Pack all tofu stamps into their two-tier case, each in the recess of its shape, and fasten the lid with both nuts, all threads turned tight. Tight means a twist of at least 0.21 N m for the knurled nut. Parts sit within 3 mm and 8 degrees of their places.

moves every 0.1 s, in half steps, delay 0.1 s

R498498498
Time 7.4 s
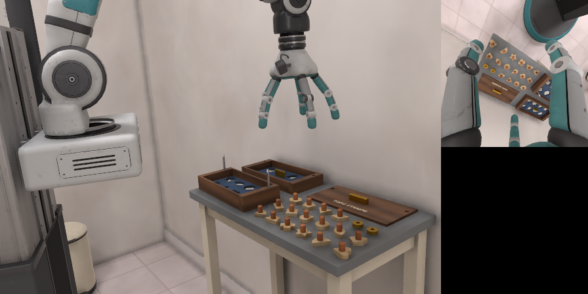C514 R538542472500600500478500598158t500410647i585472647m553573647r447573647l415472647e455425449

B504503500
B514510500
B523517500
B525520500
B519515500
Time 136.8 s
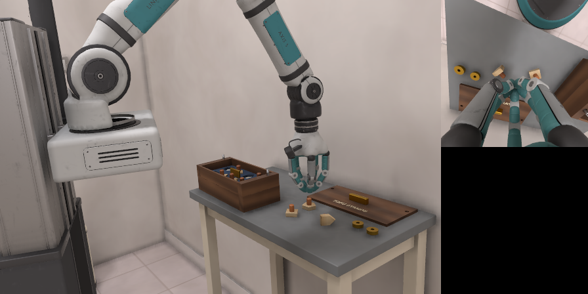C514 R548592497501600499500501600006t500491649i511497648m507510648r494509650l489497648e493446475

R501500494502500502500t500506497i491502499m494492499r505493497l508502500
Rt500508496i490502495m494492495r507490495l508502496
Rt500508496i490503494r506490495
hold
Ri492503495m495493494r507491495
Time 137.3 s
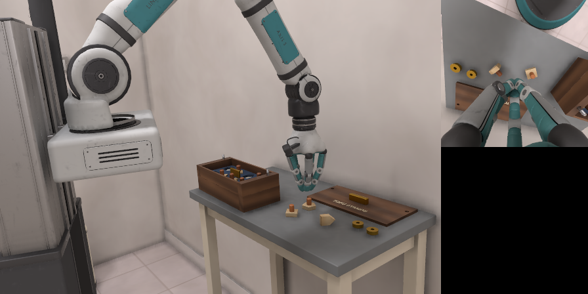C514 R548592497500600500500500600004t500491649i510497651m507509650r495507651l490497649e493446475

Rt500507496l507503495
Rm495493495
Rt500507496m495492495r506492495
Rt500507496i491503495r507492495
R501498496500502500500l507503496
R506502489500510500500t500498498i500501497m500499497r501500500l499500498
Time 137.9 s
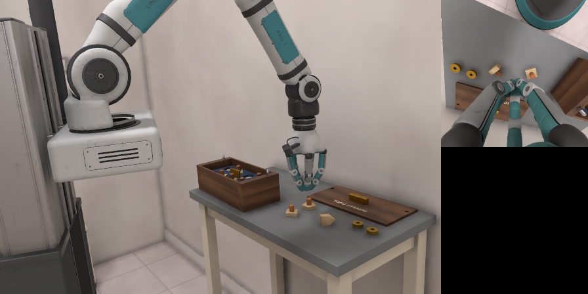C514 R548592497500600500500500600002t500491648i510498650m508509649r498505650l489497648e493446474

R514510480500520500500t500482500i516495499m509512498r490515501l484495499
R522520470500538500500t500475499i529491499m516520498r482524498l474492498
R532526461500552498500t500474499i525492497m514519498r482524498l476493499
R533530456500556498500i517495498r486518497
R533528458500550500500i506498498
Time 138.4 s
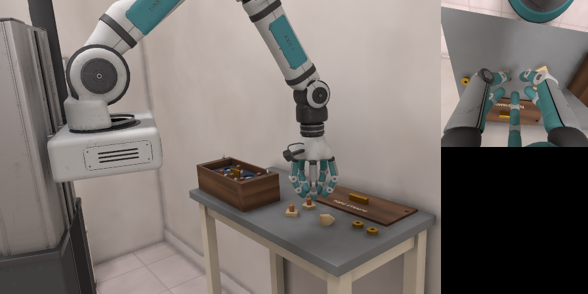C514 R554598490500600500532500595049t500466647i533490648m522526647r484524648l467490647e500452471

R525524466500538500500m501503500l498499500
R519518475500526498500i500499500
R509512485500514498500r499501500
R502508492t500501500m499500500l501500500
hold
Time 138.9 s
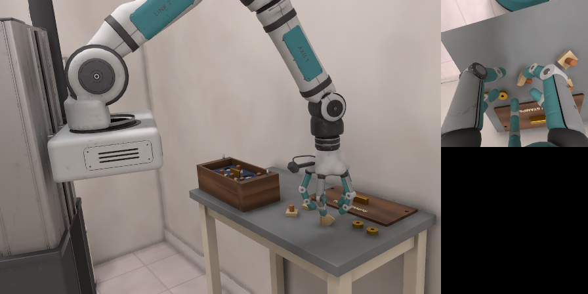C514 R559603483500600500556500583060t500462647i536489647m523530646r479530647l463489647e504456469

R500498500500500500500i499500500r499500500
hold
R498498498
hold
hold
hold
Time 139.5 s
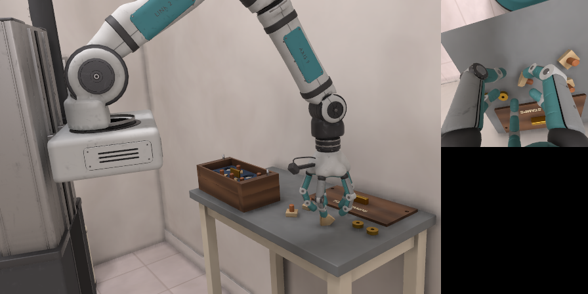C514 R559604483500600500556500583059t500463647i535489647m523530646r478530647l464489647e504456469

R498498498
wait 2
R501514496
R501528496
R500528498
R500520498
R498512498
